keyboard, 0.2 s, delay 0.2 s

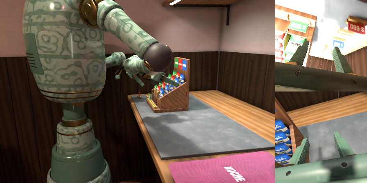R 167 191 1014, 89 44 14, 15 1 -99, 57. L 16 253 1338, 65 76 8, -16 4 99, 55. Base. Camera 1179, 0 22 98, 100 2 0

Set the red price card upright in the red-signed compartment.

L> a5 f19 w22 i2 l5
